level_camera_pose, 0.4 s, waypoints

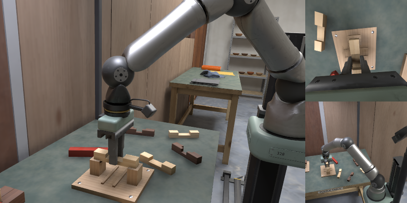R -77 307 556, 0 100 0, -31 0 -95, 22. Base. Camera 1227, 2 26 97, 100 -6 0
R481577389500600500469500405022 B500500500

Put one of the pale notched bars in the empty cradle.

R481578389500600500469500405012
